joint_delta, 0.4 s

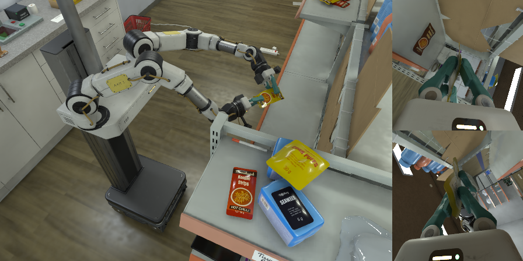R joints -34 61 -13 79 -28 -59 -40, 620 175 205, 62 78 1, -29 24 -93, 1. L joints 63 105 100 80 112 -36 48, 665 241 206, 73 -57 -37, 29 -23 93, 1. Torso joints 802. Camera 743 -625 961, -30 56 -77, 90 43 -4

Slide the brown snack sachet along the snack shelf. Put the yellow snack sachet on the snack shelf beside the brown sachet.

R507504501433500533521499 L500500500499500500499499
